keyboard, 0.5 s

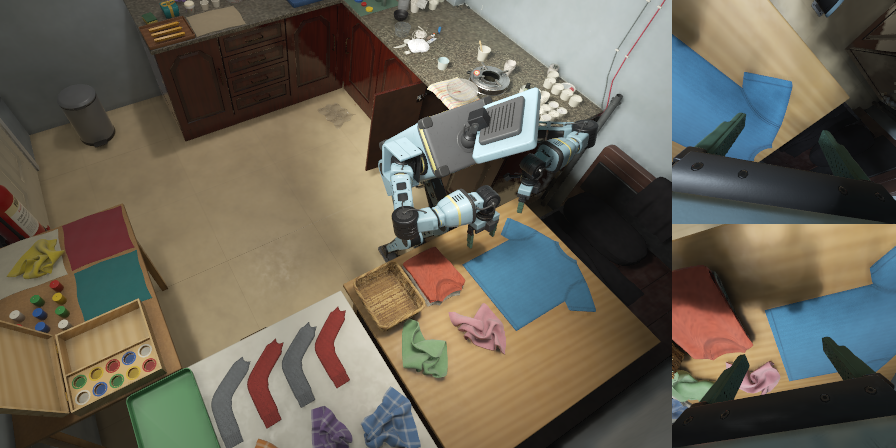R 610 1427 912, 14 96 -24, 87 -1 49, 102. L 840 1450 1120, 18 98 -10, 51 -1 86, 102. Base. Camera 2361, 2 83 56, 100 -3 0

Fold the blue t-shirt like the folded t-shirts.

R> d2 f42 s5 i4 j2 x19 L> a7 f37 s9 i2 j3 x19
